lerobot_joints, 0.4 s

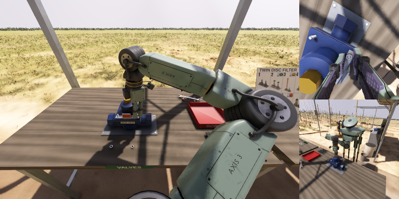R joints 58 114 -63 116 -57 99 129, 596 58 140, 3 3 -100, -89 -46 -4, 18. Torso joints 558. Base. Camera 244 -1 465, 81 -1 -58, -1 -100 0
{"j1.pos": 58.3, "j2.pos": 113.8, "j3.pos": -63.3, "j4.pos": 115.8, "j5.pos": -57.4, "j6.pos": 99.0, "j7.pos": 128.9, "grip.pos": 15, "t1.pos": 558.3, "forward.pos": 0.0, "left.pos": 0.0, "turn_left.pos": 0.0}

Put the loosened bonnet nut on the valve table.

{"j1.pos": 58.0, "j2.pos": 112.5, "j3.pos": -63.2, "j4.pos": 116.2, "j5.pos": -58.2, "j6.pos": 99.4, "j7.pos": 129.6, "grip.pos": 15, "t1.pos": 558.8, "forward.pos": 0.1, "left.pos": -0.1, "turn_left.pos": 0.0}
